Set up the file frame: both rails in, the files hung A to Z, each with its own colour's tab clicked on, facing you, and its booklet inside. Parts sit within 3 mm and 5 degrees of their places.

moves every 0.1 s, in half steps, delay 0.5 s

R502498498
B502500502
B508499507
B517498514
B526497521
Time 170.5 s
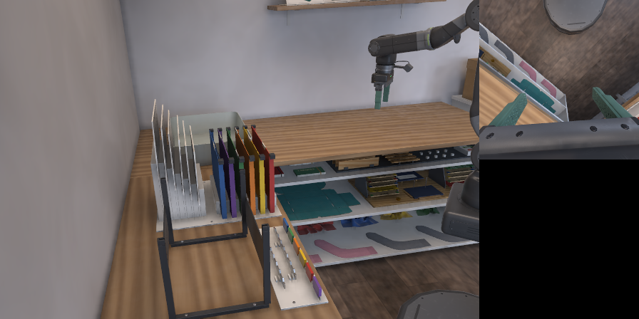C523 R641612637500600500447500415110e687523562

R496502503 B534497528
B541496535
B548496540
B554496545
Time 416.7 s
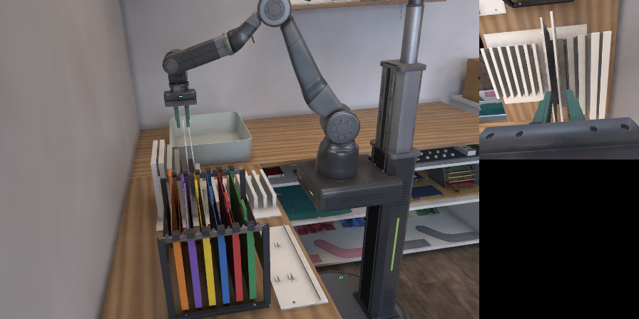C523 R447612592500600500402500483022e529514573

hold
R502498498500500500478
hold
hold
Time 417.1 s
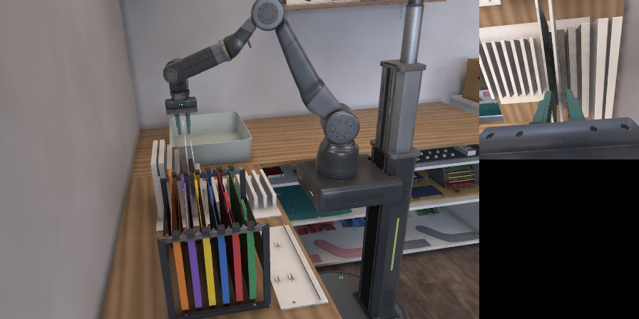C523 R447620595500600500402500483022e525516575

hold
R502496500
R502476500
R502450500
R502418500
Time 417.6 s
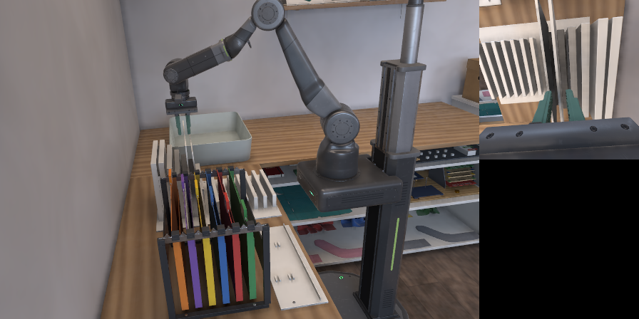C523 R447620595500600500402500483017e525516575

R502398500
R502386500
R502386500
R503386495
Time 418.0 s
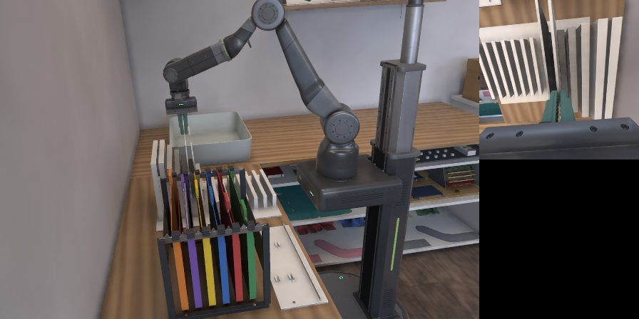C523 R447617595500600500402500483003e527515574

R504388487
R505398464
R508416437
R511444410
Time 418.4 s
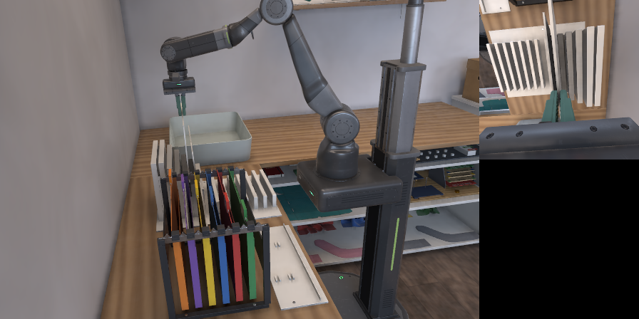C523 R447596595500600500402500483003e534511574

R514470395
R515488389
R514496387
R514498387
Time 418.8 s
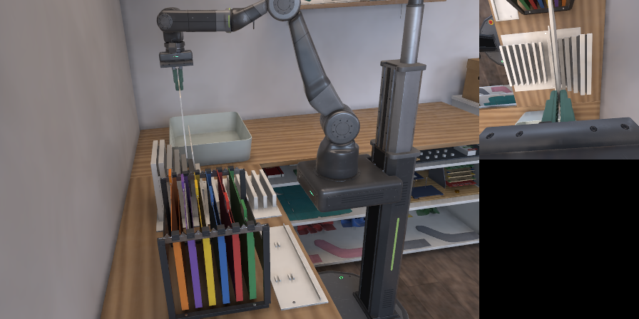C523 R447573590500600500402500483003e539509571

R514498387
R515496389
R515496389
R513498389
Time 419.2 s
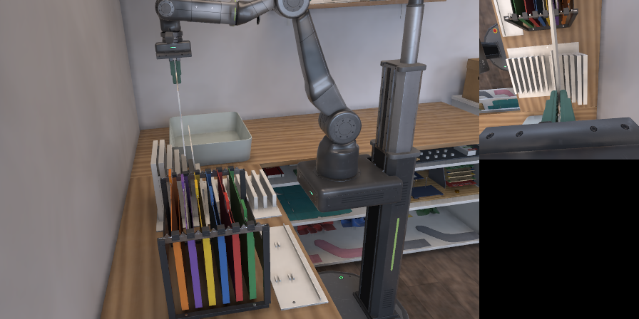C523 R449568571500600500401500483003e542508566

R512498387
R512498387
R513496389498500502500
R513498389499500504500
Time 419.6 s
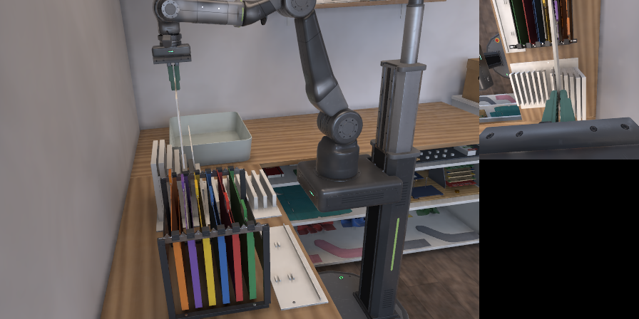C523 R452568547500600500402500483003e544508559

R511498390499500504500
R509500390499500504500
R506500395497500507500
R506498415
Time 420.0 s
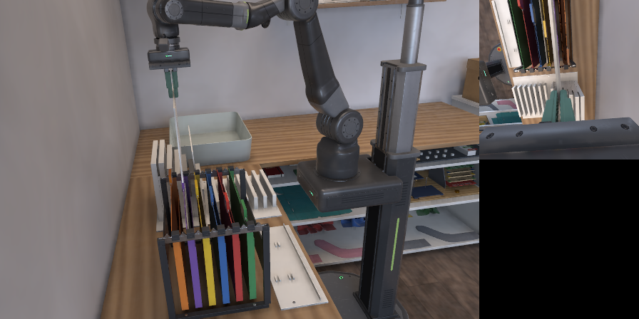C523 R455568520500600500401500483003e543510548

R507498442
R502498471498500502500
hold
R503496504
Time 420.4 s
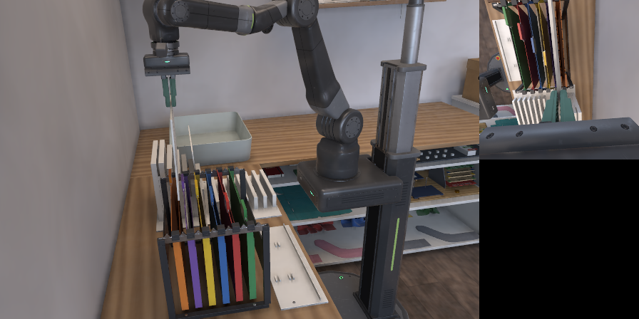C523 R457568499497600500401497483003e541513540

hold
hold
hold
R501496504
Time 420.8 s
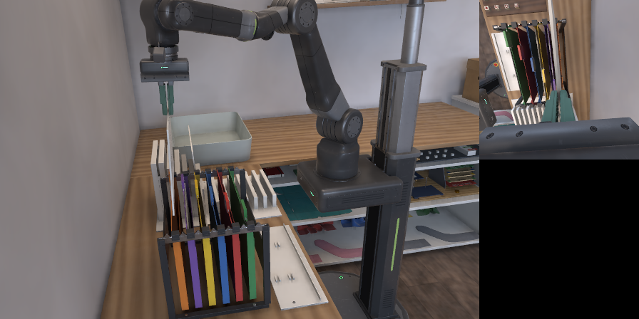C523 R457568485495600499402495483003e540516533

R501496506
hold
hold
hold
R503516504
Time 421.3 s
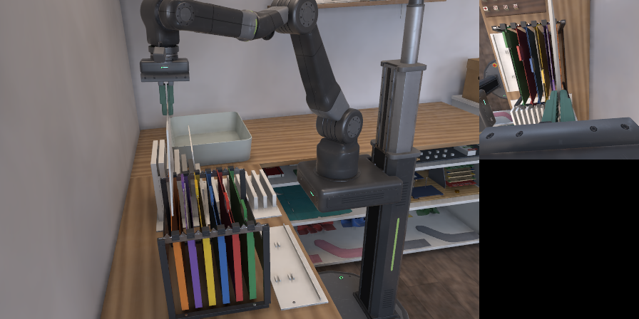C523 R457568485494600499402494483003e540516533

R503536504
R503554504
R503564504
R500582502
R500596502
